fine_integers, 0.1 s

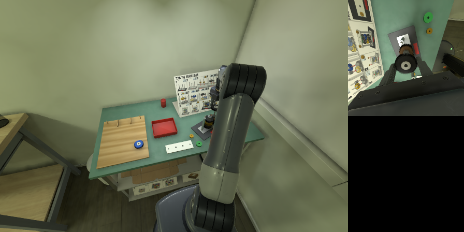R 524 -284 1002, -1 0 -100, -94 -33 0, 57. Base. Head -16 46. Camera 19 130 1543, 67 -19 -72, -28 -96 0
52405,-28367,100175,25624,-18162,-113,5682,0,0,0,-2789,8025

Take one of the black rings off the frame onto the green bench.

52735,-26035,101542,25628,-18160,-133,4897,0,-5,0,-2818,8012
